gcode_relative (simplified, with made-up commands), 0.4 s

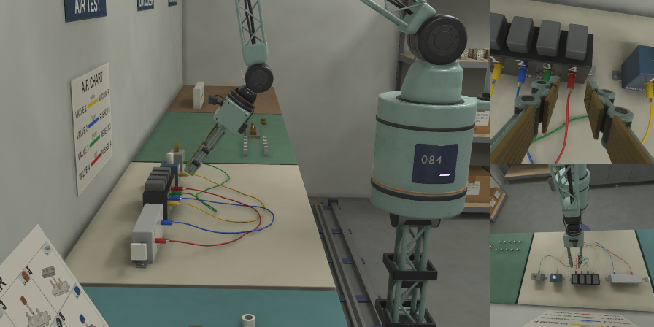R 9 -709 974, -2 -58 -81, -100 3 0, 38. Base. Camera 1775 -593 1484, -96 2 -27, 2 100 2

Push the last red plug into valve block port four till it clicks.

G91 G1 X0.4 Y35.5 Z54.1 A3.2 B-0.2 C0.0 S80.5
